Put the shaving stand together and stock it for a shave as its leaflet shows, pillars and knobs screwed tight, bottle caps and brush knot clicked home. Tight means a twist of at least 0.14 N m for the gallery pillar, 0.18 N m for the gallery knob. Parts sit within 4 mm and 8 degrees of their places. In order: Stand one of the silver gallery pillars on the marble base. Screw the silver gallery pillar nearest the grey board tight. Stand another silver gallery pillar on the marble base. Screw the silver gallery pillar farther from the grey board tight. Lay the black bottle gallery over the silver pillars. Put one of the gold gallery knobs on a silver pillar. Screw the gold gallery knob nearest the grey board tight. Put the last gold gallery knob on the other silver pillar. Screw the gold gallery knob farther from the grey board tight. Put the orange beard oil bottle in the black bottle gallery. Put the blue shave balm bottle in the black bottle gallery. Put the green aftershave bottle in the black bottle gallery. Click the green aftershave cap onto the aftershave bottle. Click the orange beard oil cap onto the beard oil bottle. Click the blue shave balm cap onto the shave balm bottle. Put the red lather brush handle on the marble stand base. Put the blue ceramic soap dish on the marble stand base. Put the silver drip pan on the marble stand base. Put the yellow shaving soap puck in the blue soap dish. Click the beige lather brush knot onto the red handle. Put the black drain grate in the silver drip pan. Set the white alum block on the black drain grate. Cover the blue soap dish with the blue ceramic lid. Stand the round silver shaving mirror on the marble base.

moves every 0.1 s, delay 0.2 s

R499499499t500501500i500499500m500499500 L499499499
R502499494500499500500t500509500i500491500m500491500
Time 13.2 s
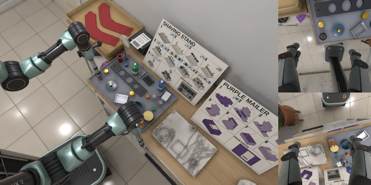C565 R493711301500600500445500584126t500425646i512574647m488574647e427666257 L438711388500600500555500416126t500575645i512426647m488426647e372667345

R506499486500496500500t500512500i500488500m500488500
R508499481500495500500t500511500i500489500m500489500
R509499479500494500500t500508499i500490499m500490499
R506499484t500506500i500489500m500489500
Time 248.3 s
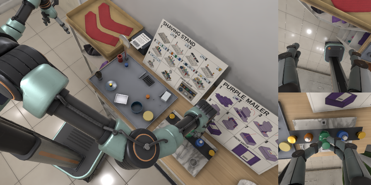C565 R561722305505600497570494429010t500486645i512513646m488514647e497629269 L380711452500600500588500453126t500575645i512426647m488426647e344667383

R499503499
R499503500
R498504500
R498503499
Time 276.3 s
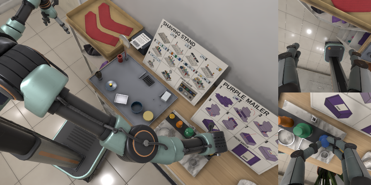C565 R572727291511598518596494473010t500485644i512514646m488511647e497631273 L380711452500600500588500453126t500575645i512426647m488426647e344667383

R498510500
hold
R498509499500500501500t500523489m500480490
R499504499
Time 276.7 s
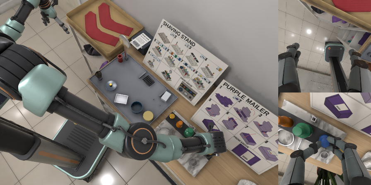C565 R572728291511598517596494473010t500485644i512514646m488511647e497633275 L380711452500600500588500453126t500575645i512426647m488426647e344667383

R499499499
R499495499
R499492500
R498492500t500521490i500482492m500482491
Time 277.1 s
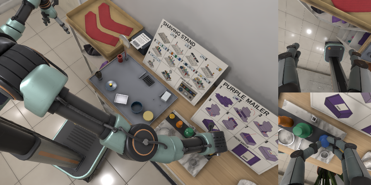C565 R573727291510598517596495473010t500485644i512513646m488510647e497631273 L381711452500600500588500453126t500575645i512426647m488426647e344667383

Rt500516493i500486494m500486493
Rm500486494
hold
hold
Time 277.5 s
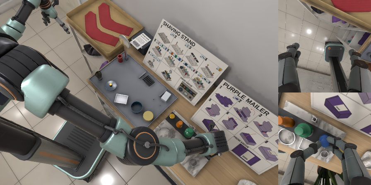C565 R572726291510598517596495473010t500485644i512514646m488510646e497630271 L380711452500600500588500453126t500575645i512426647m488426647e343667383

hold
R498501498502500499500
R497503498504500499500
R497504498
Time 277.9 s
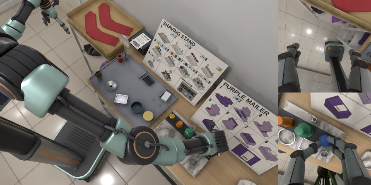C565 R573726291511598518596495473010t500484644i512514646m488510646e497630271 L381711452500600500588500453126t500575645i512426647m488426647e344667383

R498504500t500513495i500489496m500490496
Rt500504499i500496499m500496499
Rt500499500i500501500m500501500
Rt500498500i500502500m500502500
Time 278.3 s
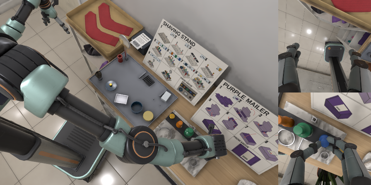C565 R572727291511597521596495473011t500484644i512514647m488510647e497631272 L380711452500600500588500453126t500575645i512426647m488426647e344667383

Rt500497500i500503500m500504500
Rt500496500i500504500m500505500
Rt500494500i500506500m500510500
Rm500508500
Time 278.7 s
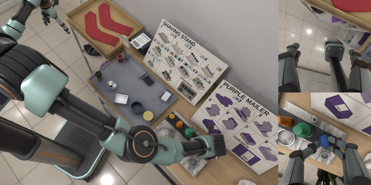C565 R572728291511597521596495473018t500480645i512517647m488514647e497632273 L381711452500600500588500453126t500575645i512426647m488426647e344667383

Rt500499501i500503500m500505500
hold
R498496499
R498486496
